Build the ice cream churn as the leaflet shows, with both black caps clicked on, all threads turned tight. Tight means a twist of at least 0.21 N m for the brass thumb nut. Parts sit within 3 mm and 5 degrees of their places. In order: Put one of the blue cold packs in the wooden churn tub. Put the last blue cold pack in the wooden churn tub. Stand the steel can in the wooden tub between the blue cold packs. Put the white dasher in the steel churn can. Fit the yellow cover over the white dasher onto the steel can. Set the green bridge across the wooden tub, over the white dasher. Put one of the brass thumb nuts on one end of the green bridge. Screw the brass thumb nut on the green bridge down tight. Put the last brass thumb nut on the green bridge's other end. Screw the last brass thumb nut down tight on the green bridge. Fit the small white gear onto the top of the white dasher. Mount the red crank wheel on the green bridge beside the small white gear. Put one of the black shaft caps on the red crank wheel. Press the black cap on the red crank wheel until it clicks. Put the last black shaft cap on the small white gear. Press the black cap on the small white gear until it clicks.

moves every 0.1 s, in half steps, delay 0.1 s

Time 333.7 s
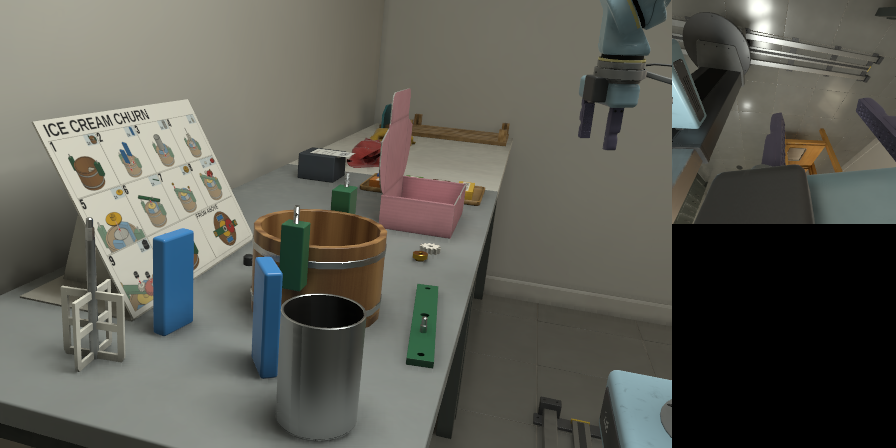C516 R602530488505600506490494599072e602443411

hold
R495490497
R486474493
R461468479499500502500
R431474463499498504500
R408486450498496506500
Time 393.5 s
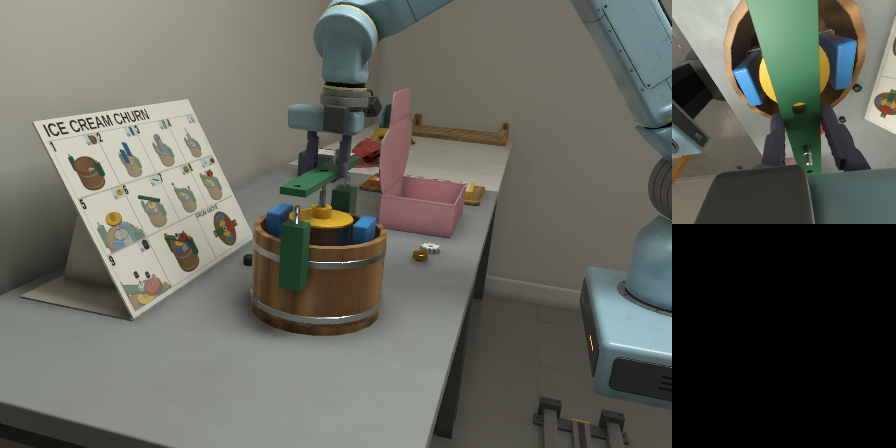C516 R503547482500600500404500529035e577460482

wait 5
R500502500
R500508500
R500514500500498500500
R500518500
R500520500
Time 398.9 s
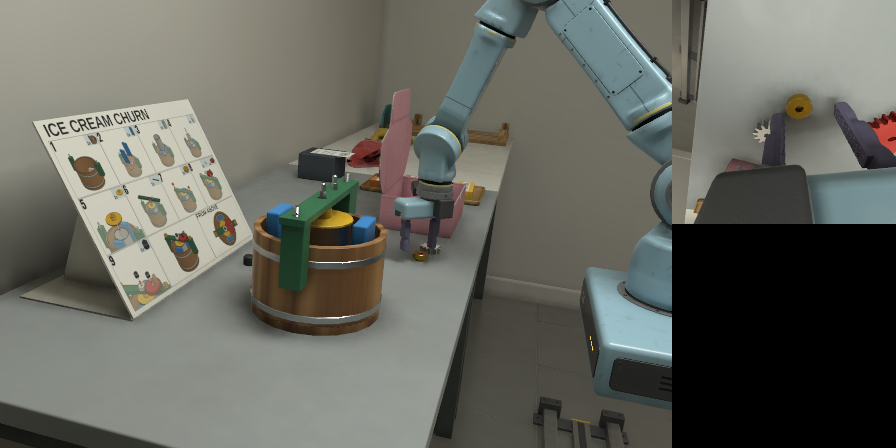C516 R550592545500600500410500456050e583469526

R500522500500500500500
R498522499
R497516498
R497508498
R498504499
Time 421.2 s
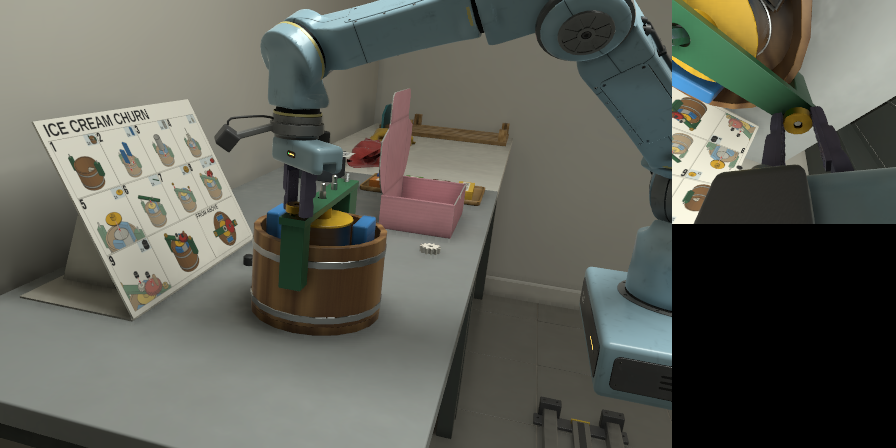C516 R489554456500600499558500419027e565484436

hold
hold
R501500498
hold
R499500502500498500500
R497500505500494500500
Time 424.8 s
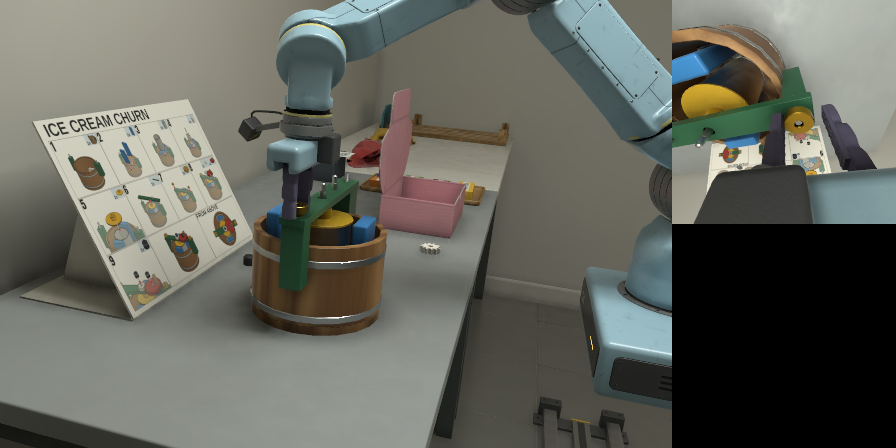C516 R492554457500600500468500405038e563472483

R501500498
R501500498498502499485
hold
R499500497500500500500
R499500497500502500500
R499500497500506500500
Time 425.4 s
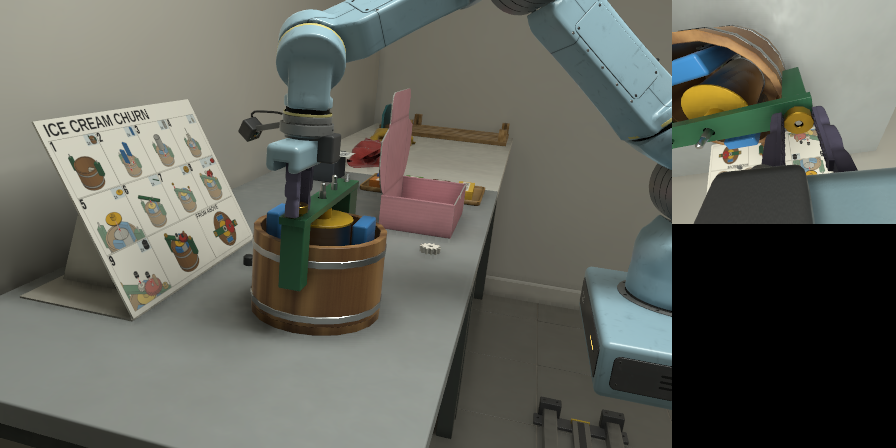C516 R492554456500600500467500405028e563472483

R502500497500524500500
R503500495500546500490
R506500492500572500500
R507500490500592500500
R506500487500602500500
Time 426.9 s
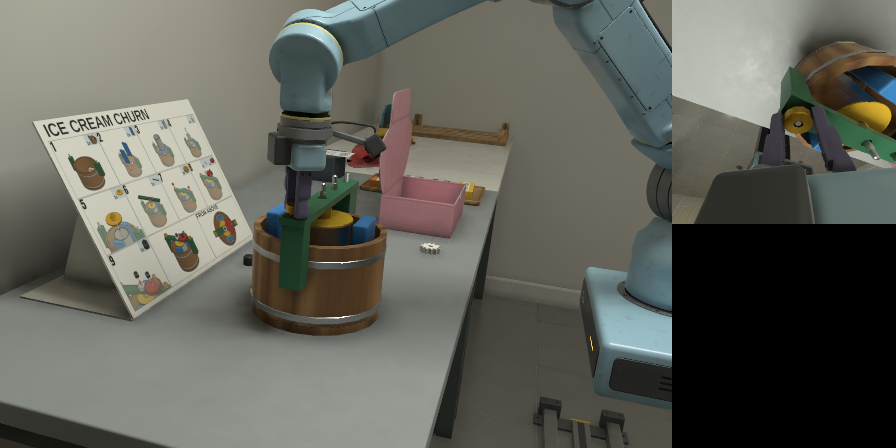C516 R491554450500600499470501596028e566471461

R486500503500616500500
R487500505500616500500
R490500508500614500500
R491500510500614500500
R494500513500616500500e497520464
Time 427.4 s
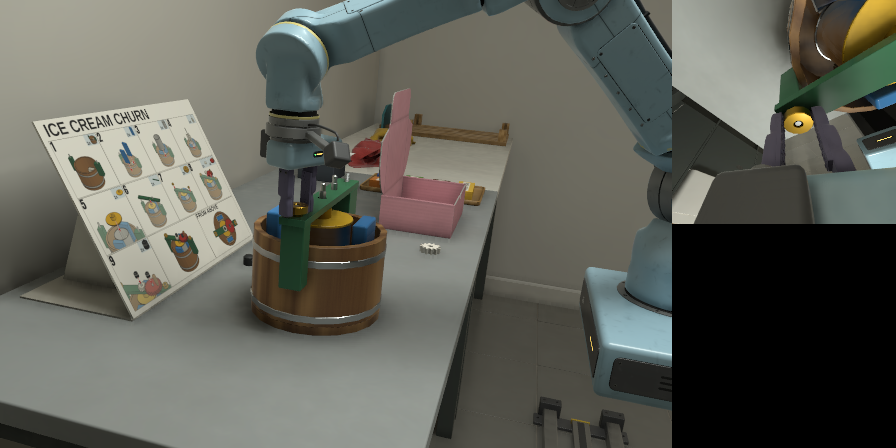C516 R488554451500600499571500570028e565476452

R497500512500616500500e499520463
R500500514500616500500
R504500512500610500500
R503500509500590500500
R504500508500566500490
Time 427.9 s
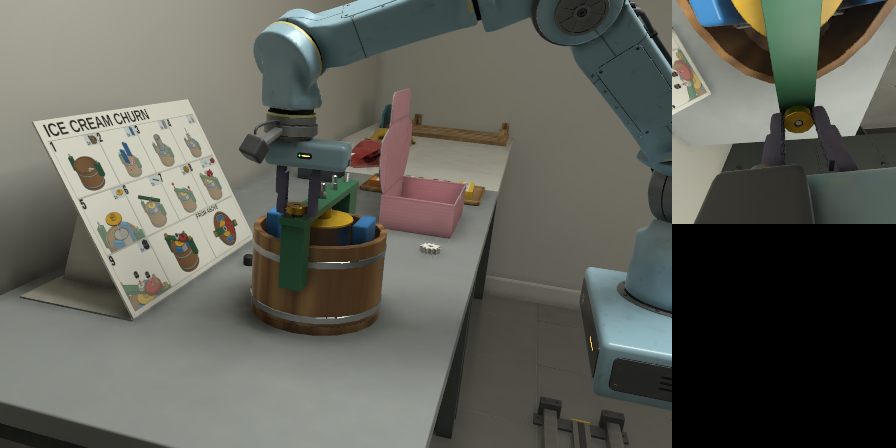C516 R487554454500600499597500474029e565480443

R506500506500536500490
R503500502500512500490
hold
hold
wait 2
R505500503501548498500
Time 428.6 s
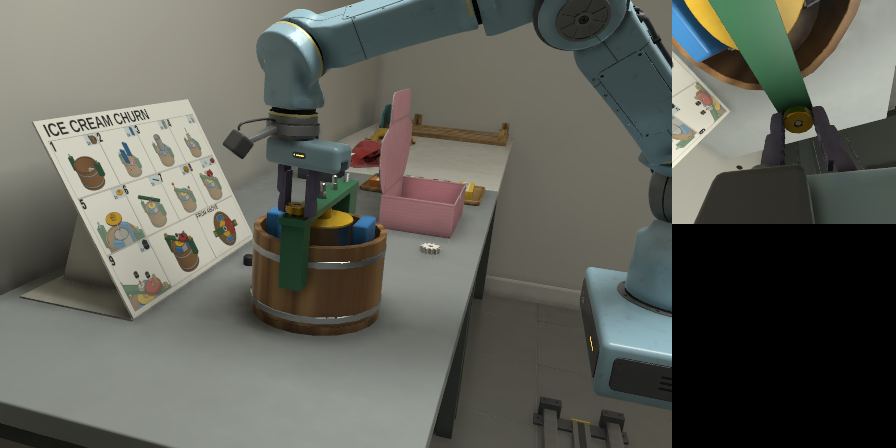C516 R487554455500600499588500453028e565482441

R510500507500596500500
R511500505500606500500
R512500503500596500500
R507500500500560500490
R504502498500522500490
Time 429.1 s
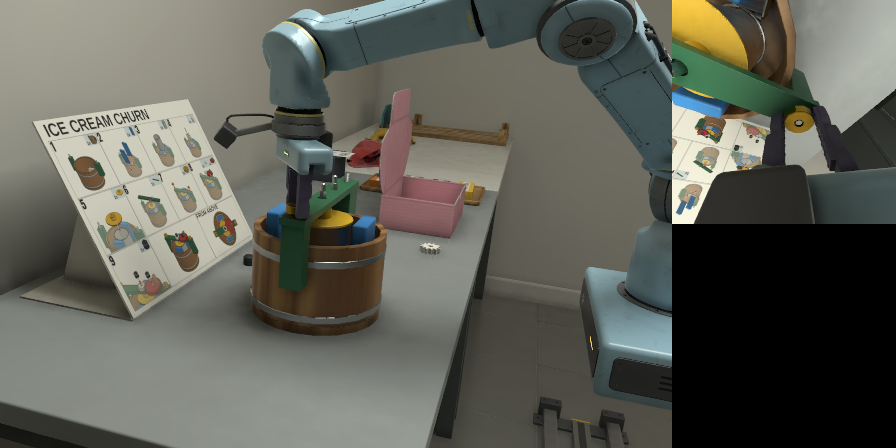C516 R489554457500600500532500405029e565485434

R501502498500504500490
hold
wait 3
R501502498500500500511
hold
hold
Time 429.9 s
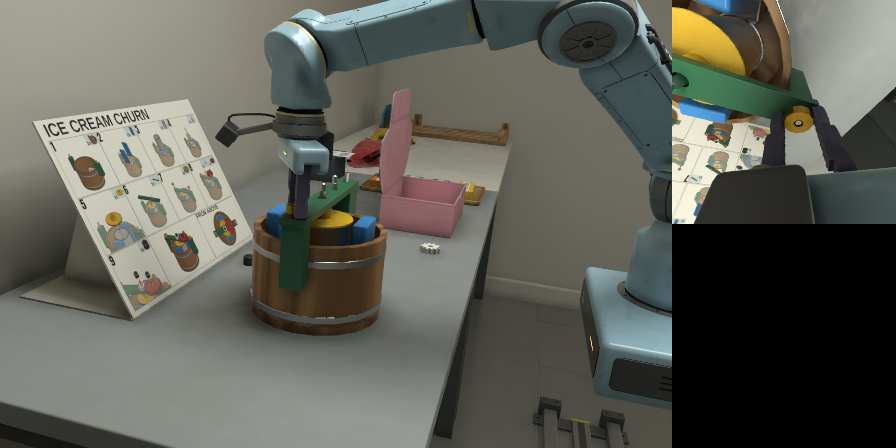C516 R490554457500600500527500404032e566486433

hold
R501490498
R499472502
R499456523498492499500
R498454559498482499500e495476540
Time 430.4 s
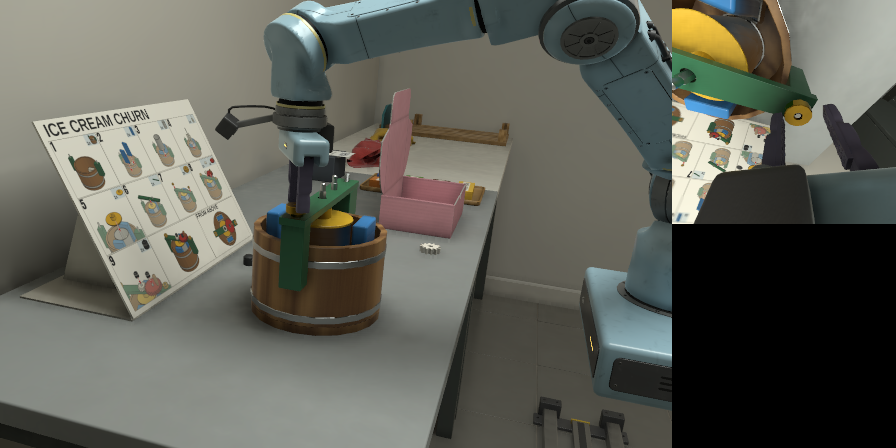C516 R489550457500600500528500404039e566485434

R497468594500464500500
R497484611500440500500
R495496622500426500500
R495500625500420500500
R498500621500416500500
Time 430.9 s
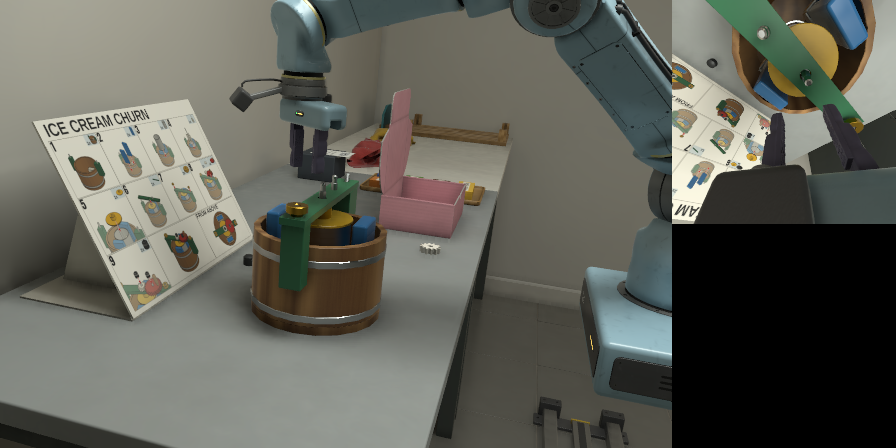C516 R488545485500600499570500429039e563478452

R495500625500414500500
R496500623500416500500
R496504623500416500500
R496512620500416500500
R494522619500418500500
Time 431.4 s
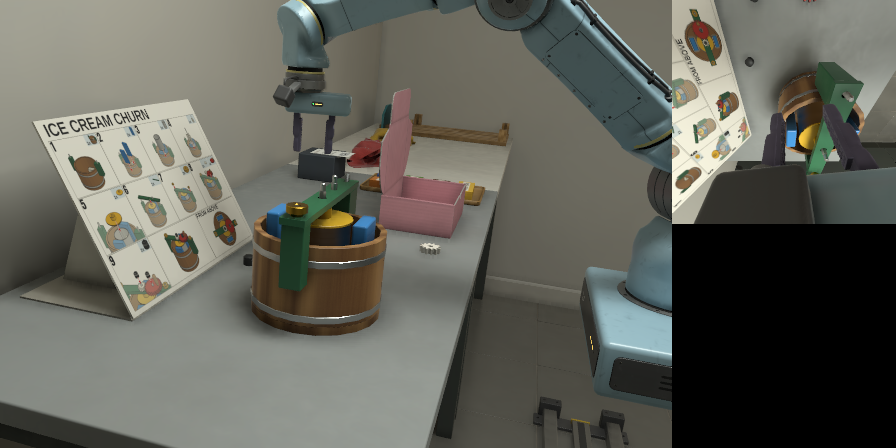C516 R487545519500600499600500502039e558477479

R496534616500418500500
R499548613502416501500
R497566601502414501500
R497582587500416500500
R498596571500418500500
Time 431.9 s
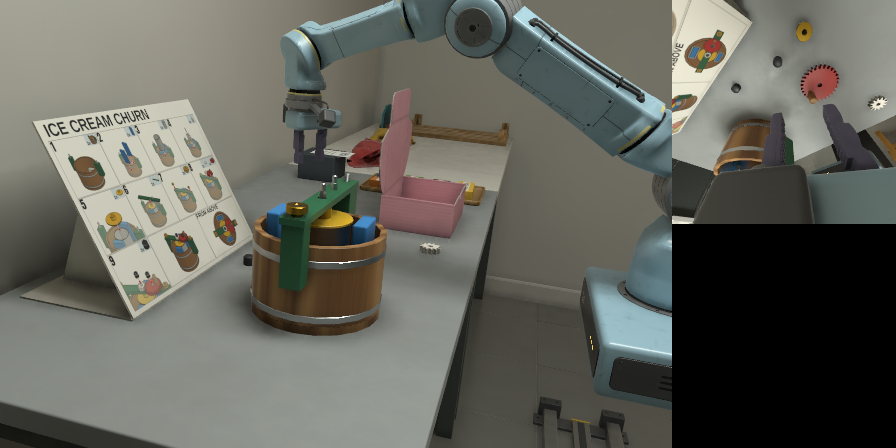C516 R486558549500600499569501573039e554488506

R497610554502420501500
R496612534502434501500
R497602519500456500500e484558520
R499584509500474500500e485548512
R500562500
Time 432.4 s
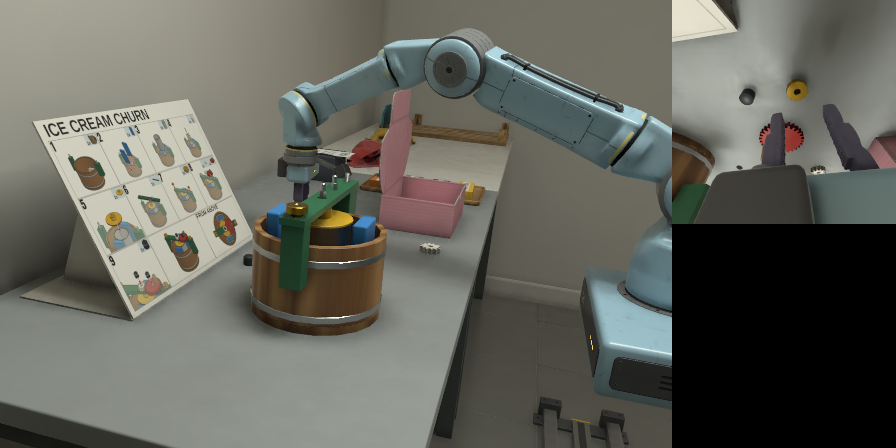C516 R486586561500600499517501599039e550505520

R500534500502498501500
hold
R499502497500500500500
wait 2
R500500500
hold
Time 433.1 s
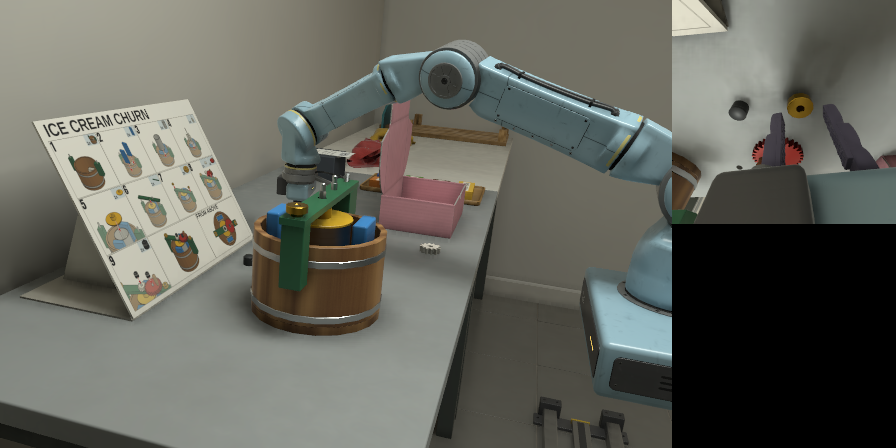C516 R486592561500600500514500599039e549509521

hold
R500508500
R500518500
R499522502
R501522503
R501516503
R501510503
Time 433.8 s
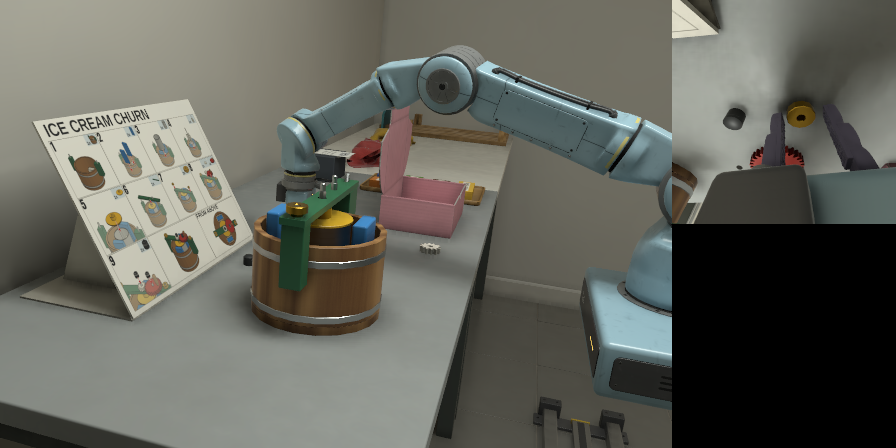C516 R485597561500600500514500599039e548512521

R501504503
hold
hold
hold
R500500500500500500481
hold
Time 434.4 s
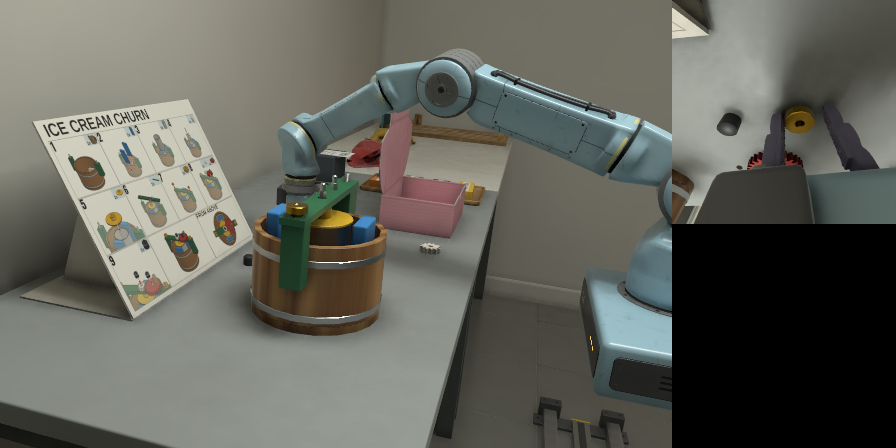C516 R486598562500600500514500599039e548513522

hold
hold
hold
hold
R501486498500498500490
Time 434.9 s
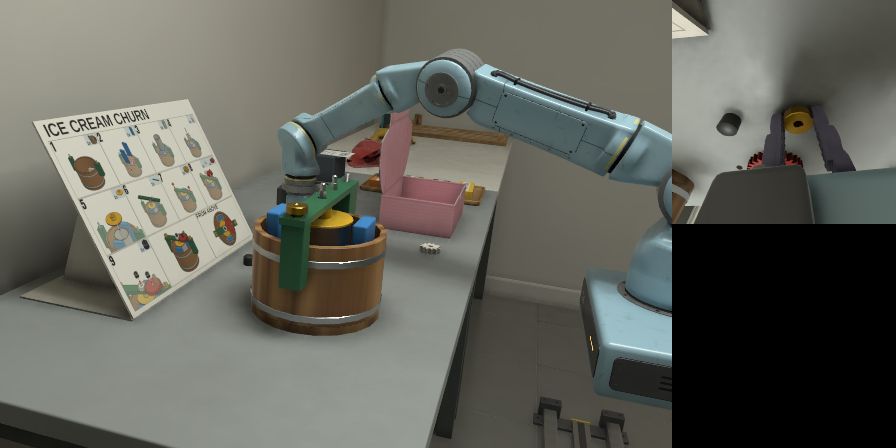C516 R486598562500600500514500599028e548513522

R502464497
R506442485500480500500
R515430467500448500500
R522426452500420500500
R527430446500404500500
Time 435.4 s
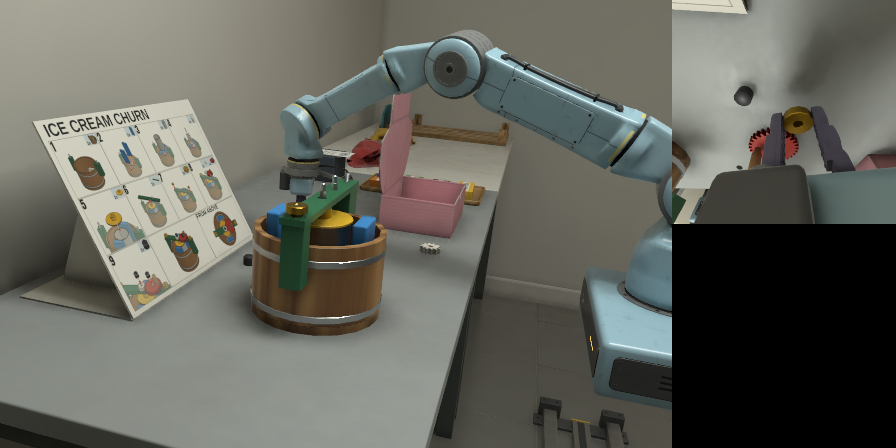C516 R487589559500600500502500600027e551502520

R529438443501398498500
R531440439501396498500
R530440438498396499500
R528442441498398499500
R529440440498396499500
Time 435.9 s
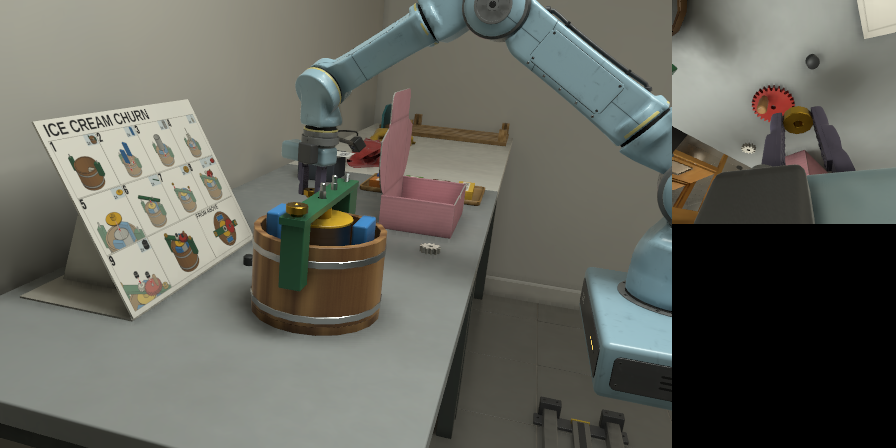C516 R495571544500600500421500562027e563481516

R530440441500396500500
R530442441500396500500
R530442441498398499500
R530444438498404499500
R531448436500414500500
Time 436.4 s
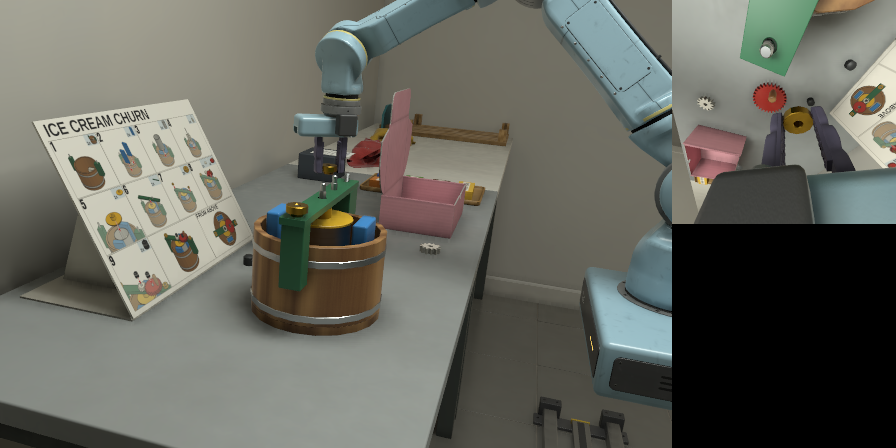C516 R504553525500600500409500458027e576467513

R527470446500436500500
R516504465498470499500
R506520485498490499500
hold
hold
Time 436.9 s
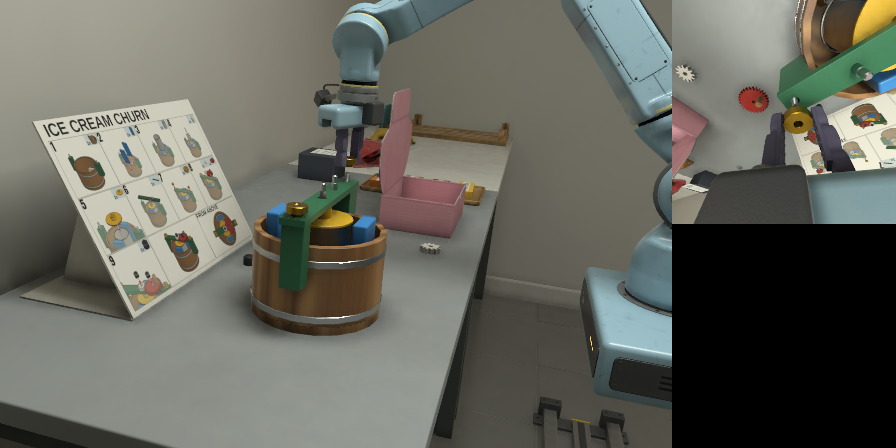C516 R509548514500600500439500421027e583461511

R499500502
hold
hold
R500500500
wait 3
R500504500
R502508501
R502514501
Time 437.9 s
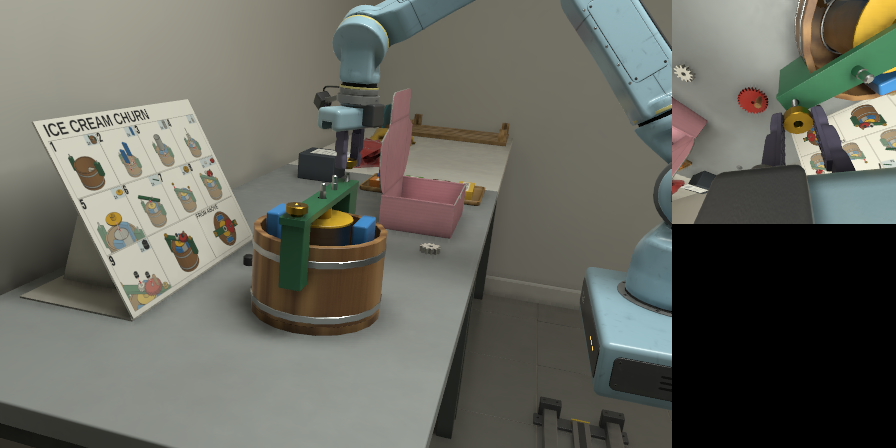C516 R510549514499600500439499421027e583461511

R500516500
R500518500
R500516500500506500500
R502508497500530500500
R504502493500558500500e498492474
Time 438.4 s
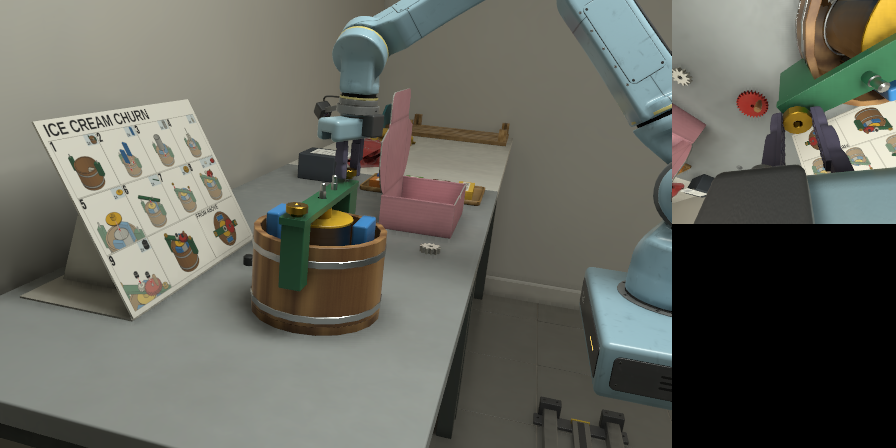C516 R510553514500600500437499422027e581462511

R506502492500584500500
R505502489500602500500
R503502488500610500500
R502502487500610500500
R499502487500608500500
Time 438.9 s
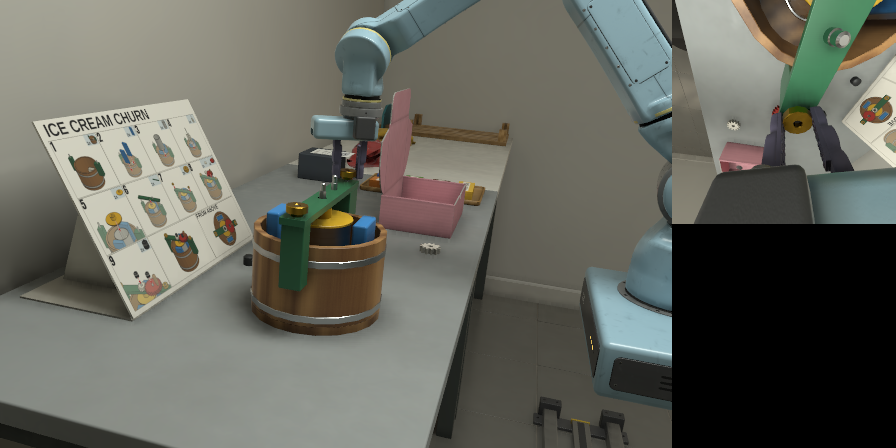C516 R511553512499600500402499481027e580460503

R496502488500610500500
R493502488500612500500
R491502492500612500500
R490502493500610500500
R489502495500610500500
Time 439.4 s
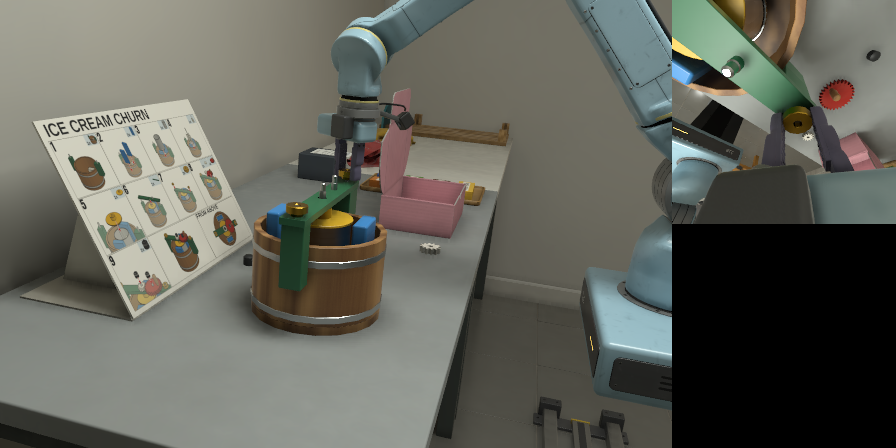C516 R509553508500600500442500582027e578460494

R488502497500612500500
R487502501500614500500
R488502504500614500500e480512462
R488502507500616500500
R490502508500616500500
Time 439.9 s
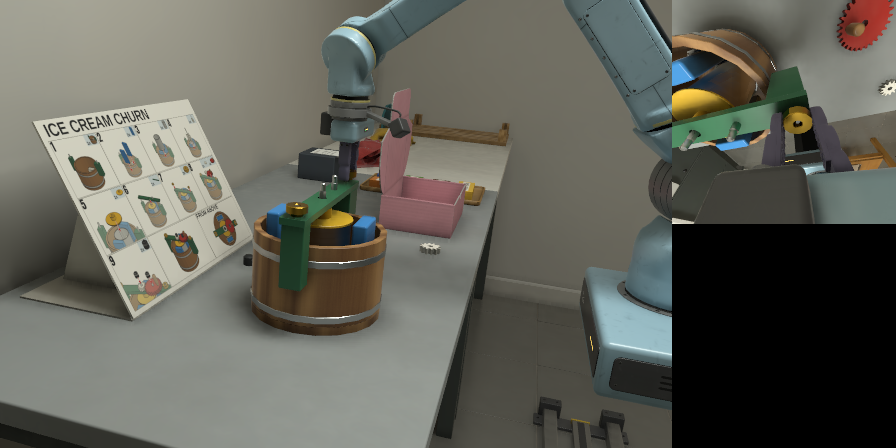C516 R506554508500600500543500590027e573462485

R493502510500614500500
R495502511500616500500
R498502513500618500500
R501502513500618500500
R504500512502614501500
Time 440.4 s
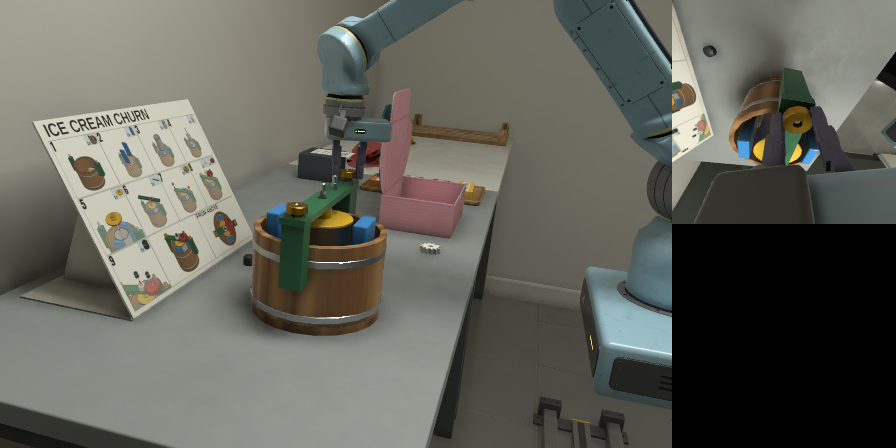C516 R504554511500600499600500502027e568466476

R507502512500614500500
R509502508500614500500
R510502507500602500500e485522458
R509500504500580500500
R506500502500550500500
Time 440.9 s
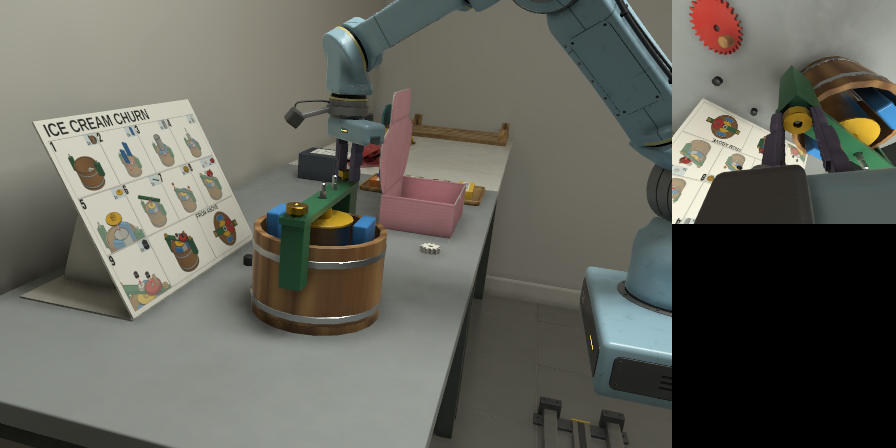C516 R506554514500600499551499414027e564472467

R503500499500522500500
hold
hold
R501500498500498500511
hold
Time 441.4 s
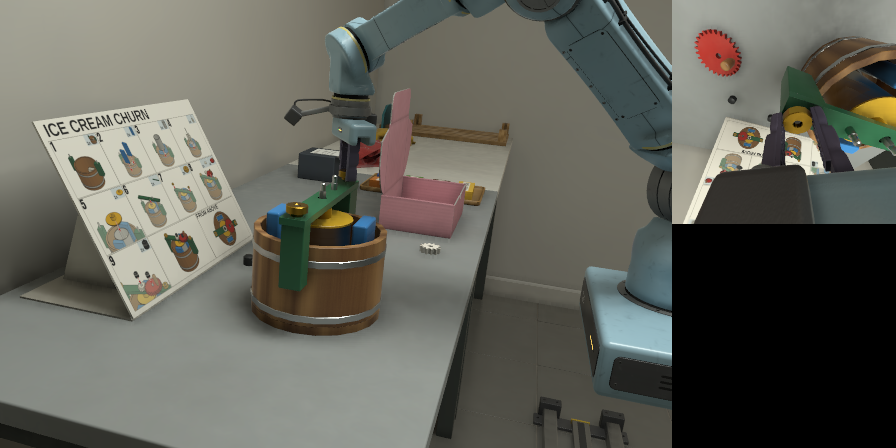C516 R506554514500600499529499404027e563473464

hold
hold
hold
R499500502500496500500
R497502505500490500500
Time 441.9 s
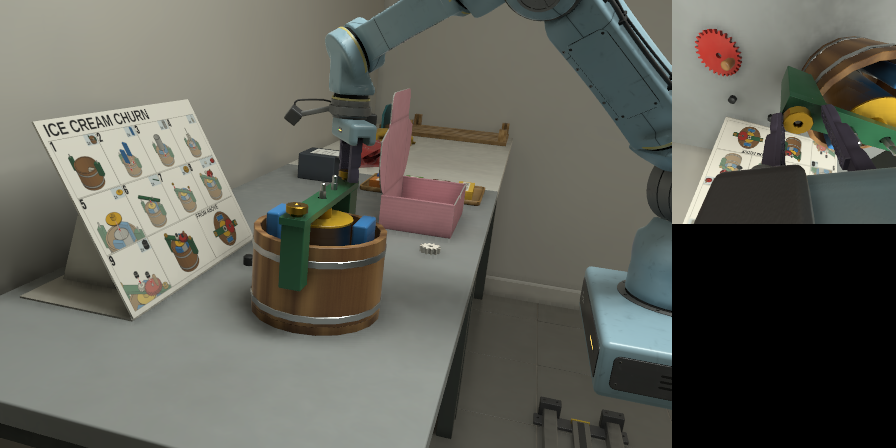C516 R506554514500600499529500404038e563473464

R495502504500470500500
R492500502500446500500
R489498495500418500500
R488500489500400500500
R490500486500390500500
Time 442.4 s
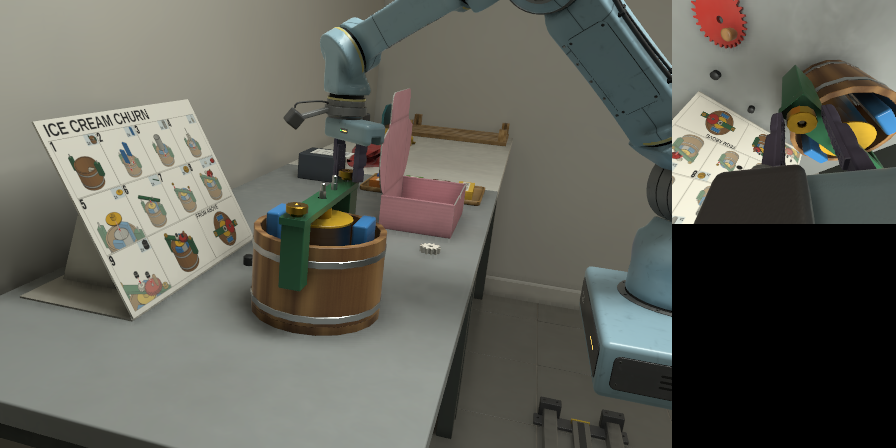C516 R504554514500600499572500431038e564471469

R491498484500388500500
R494498484500390500500
R500500483500390500500
R505502482501390498500
R507500483500388500500
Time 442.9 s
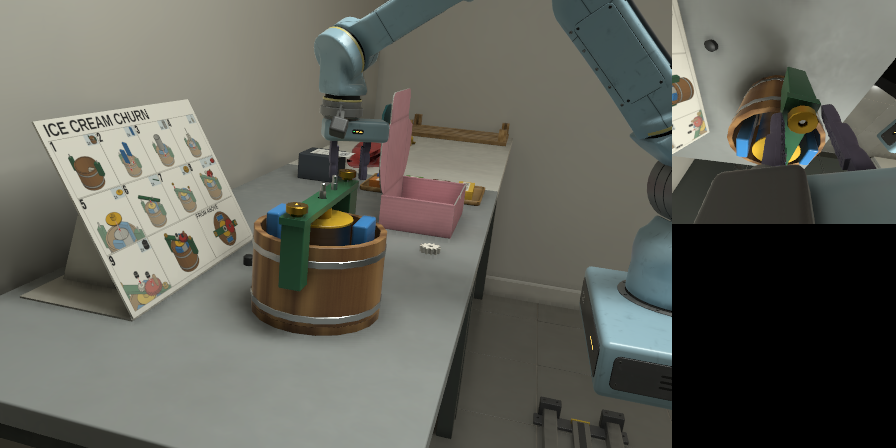C516 R503554510500600499596500529038e568466478

R510500485500390500500
R514500490500388500500
R516500491500388500500
R516500494500390500500
R518500498500390500500
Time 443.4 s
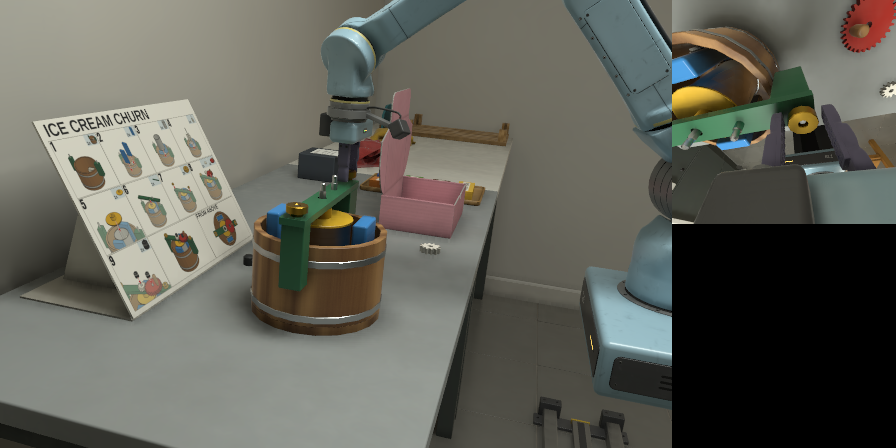C516 R506554507500600499522501598038e574462486

R518500502500388500500
R517500507500388500500e516492526
R516500508500390500500
R512500511500390500500
R509498516500394500500
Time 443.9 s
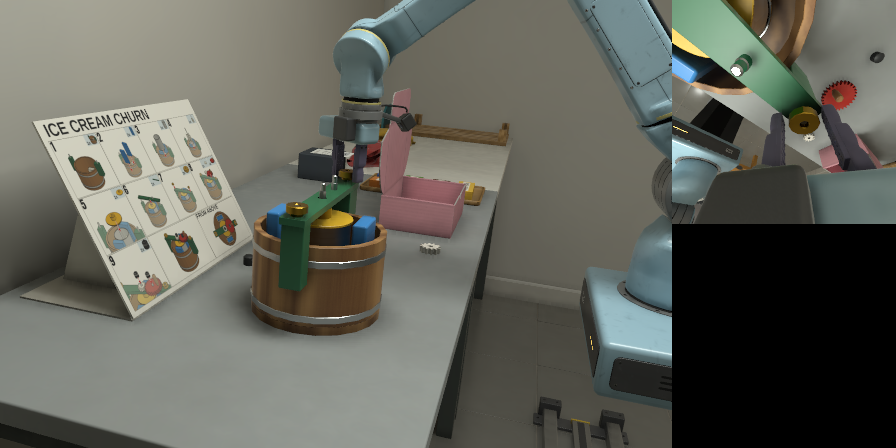C516 R511554508500600500426500567038e578459494

R506500516500394500500
R502500516500396500500
R498500513500412500500
R493500510500432500500
R495500504500462500500
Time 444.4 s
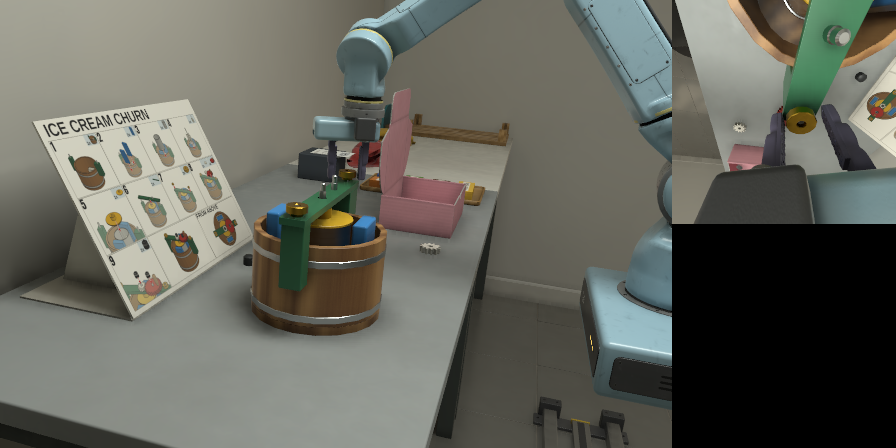C516 R512554512500600500402500481038e581460504

R497500501500486500500
R500500500
hold
R500502500500502500486
R500500500
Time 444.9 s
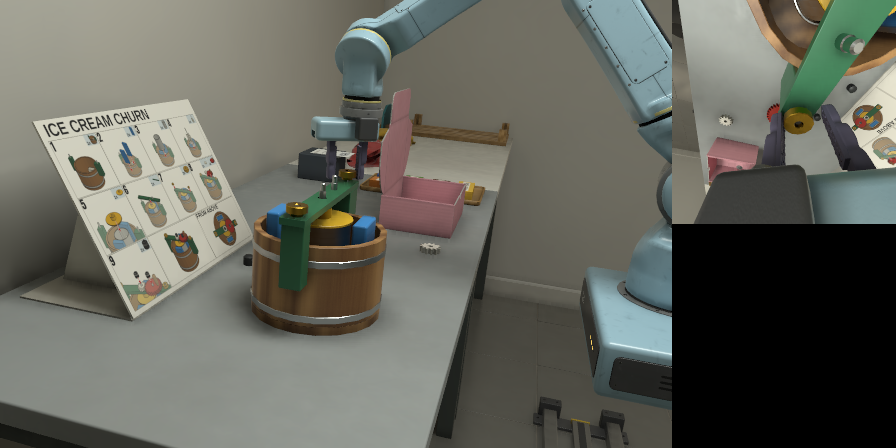C516 R511554512500600500405500470038e581461505

R498500499
R498500499500502500500
R498500499500506500492
R499500497500526500500
R501500496500548500500
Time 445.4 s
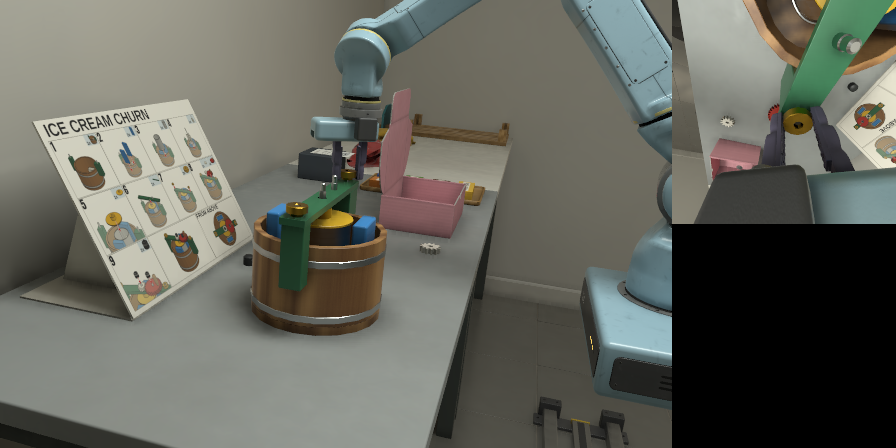C516 R511554512500600500403500475027e580461505

R500500493500572500504
R498500489500594500500
R496500488500606500500
R495500489500610500500
R492500490500612500500
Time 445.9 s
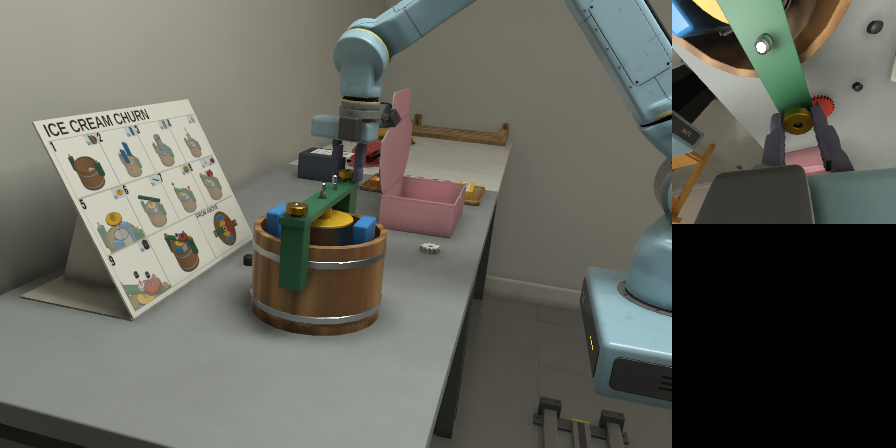C516 R510554509500600500410500544027e579460499

R490500493500612500500
R489500495500612500500
R489500498500612500500
R488500499502612501500e483508462
R489500502502612501500e482510462
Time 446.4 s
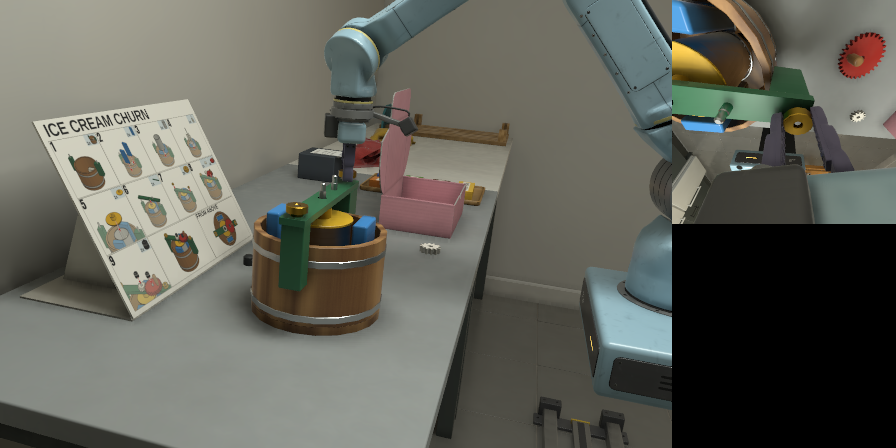C516 R507554508500600499505501600027e575461490

R489500505500610500500e483512464
R491500506500612500500
R494500508500612500500
R496500509500612500500
R498500511500612500500
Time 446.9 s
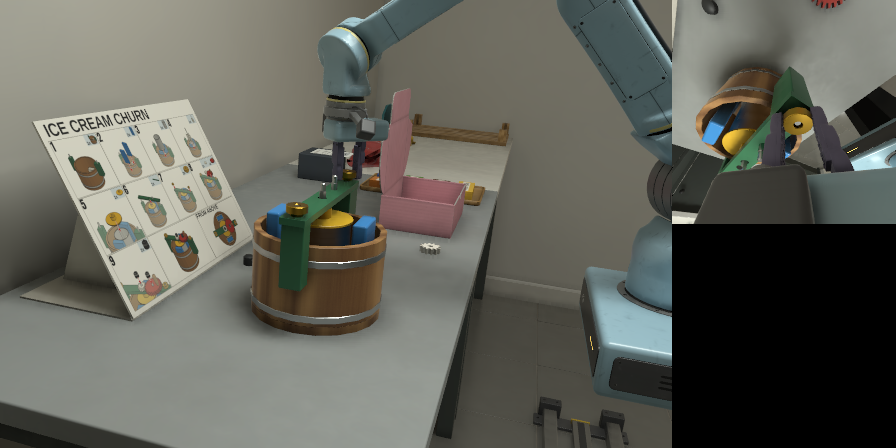C516 R504554510500600499589500545027e570464480

R499500512500612500500
R502500511500612500500
R505500511500610500500
R506500509500612500500
R509500508500610500500
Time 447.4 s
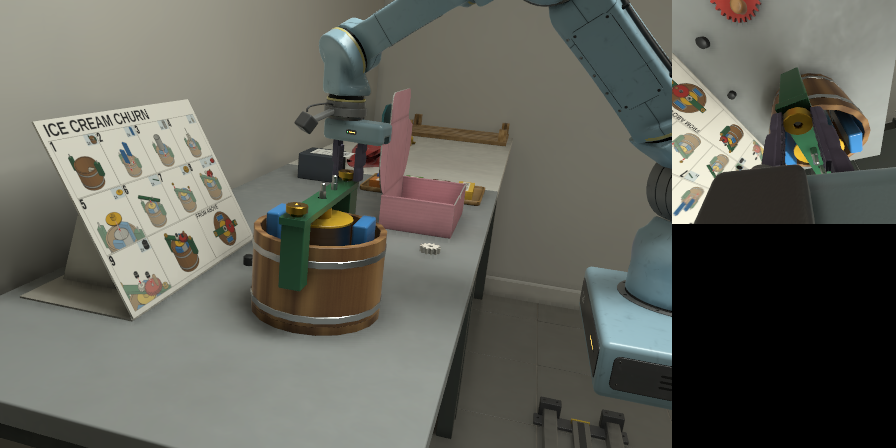C516 R505554513500600500583500444027e566469472

R508500506500596500500
R506500502500572500500
R504500501500542500500
hold
hold
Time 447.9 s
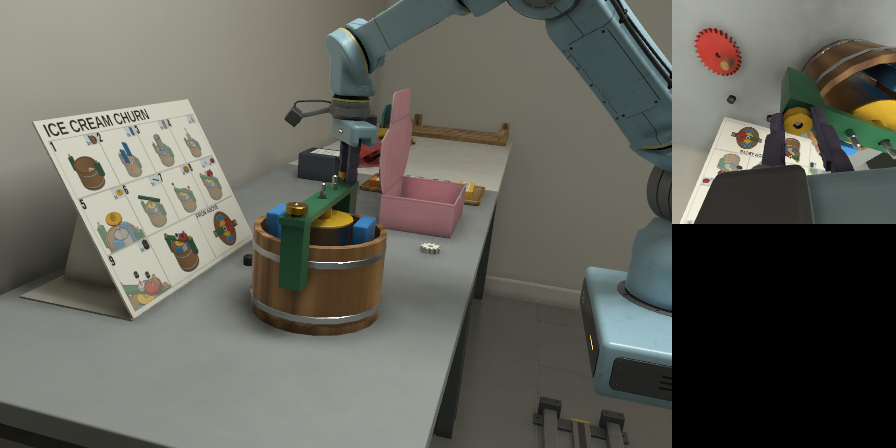C516 R507554514500600499531499405027e563473465

R498500499500500500511
hold
hold
hold
hold
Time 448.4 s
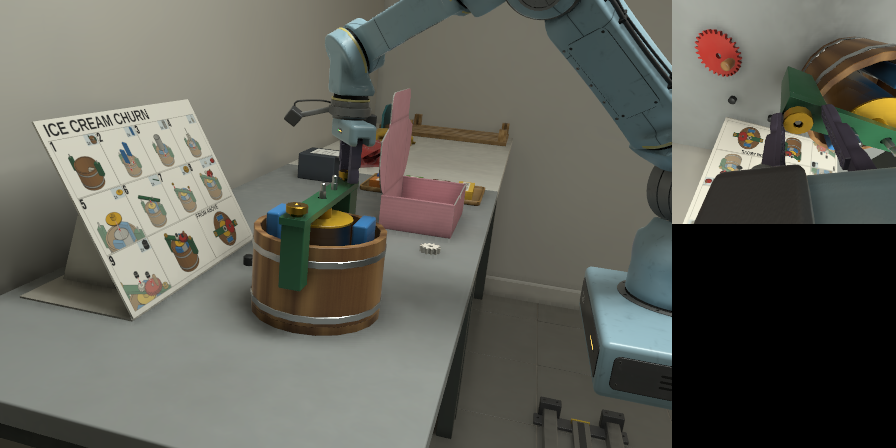C516 R506554514500600500529500404038e563473465

R500500500500498500500
R498500503500494500500
R495500504500476500500
R493500503500454500500
R489500498500428500500
R488500492500404500500
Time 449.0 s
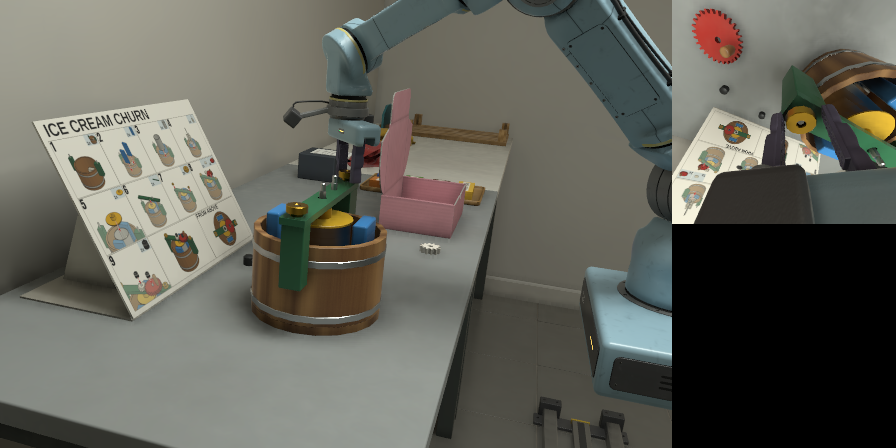C516 R506554515500600500546500411038e564472467

R489500488500392500500
R491498484500388500500
R494500484500388500500
R498500482500388500500e513486523
R502500482500388500500
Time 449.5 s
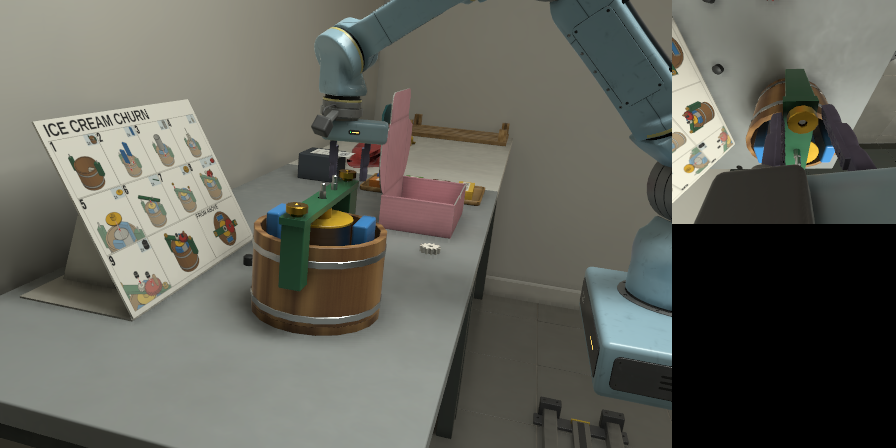C516 R503554511500600499600500502038e567467476

R505500482500390500500
R510500485500390500500
R513500487501388498500
R516500491501388498500
R516500494500388500500
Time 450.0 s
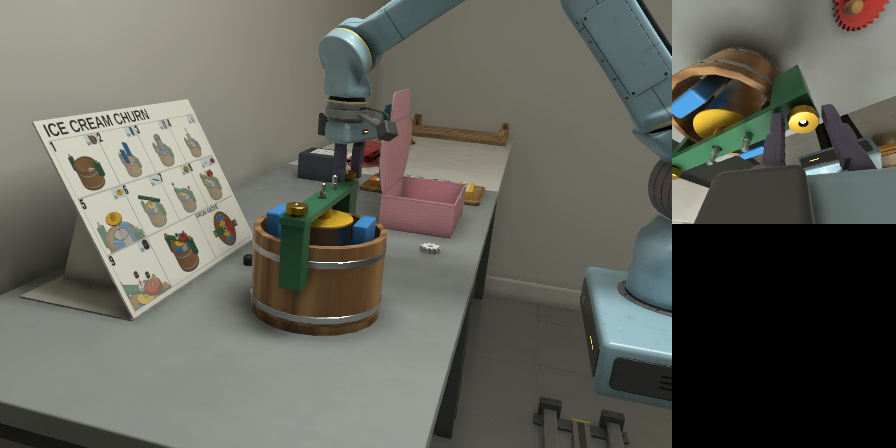C516 R505554507500600500547500588038e572463484

R518500498500390500500
R518498502500390500500
R517500504500388500500
R516500508500388500500
R514500512500392500500
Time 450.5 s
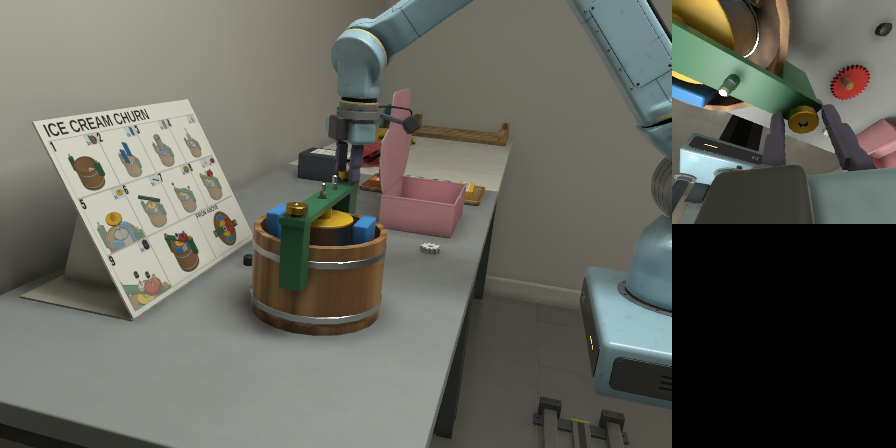C516 R510554507500600500446500584038e577460493

R510500514500394500500
R507500514500394500500
R504500515500394500500e507504529
R500500514500406500500
R493500510500426500500
